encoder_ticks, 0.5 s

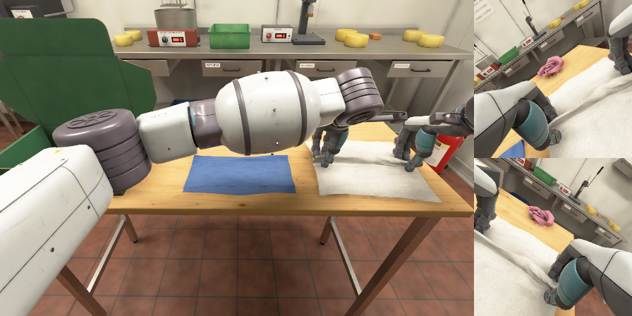R joints 103 74 -65 105 64 -63 37, 771 -469 21, 1 1 -100, 100 -7 1, 25, tips 21 31 154, 29 76 155, 6 78 155. L joints 118 4 -82 87 45 -88 76, 786 -245 21, 0 0 -100, -100 7 -1, 18, tips 21 -35 154, 30 -71 155, 6 -74 154. Torso joints 289. Base. Head 0 37. Camera 260 0 413, 80 0 -60, 0 -100 0
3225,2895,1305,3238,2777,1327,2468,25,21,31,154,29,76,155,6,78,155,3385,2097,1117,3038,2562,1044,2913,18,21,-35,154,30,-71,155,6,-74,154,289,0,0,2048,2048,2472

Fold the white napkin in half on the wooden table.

3222,2895,1303,3236,2774,1332,2468,5,21,41,153,29,65,154,6,68,154,3383,2096,1114,3034,2560,1047,2911,0,21,-47,153,30,-61,154,6,-64,155,289,0,0,2048,2047,2471
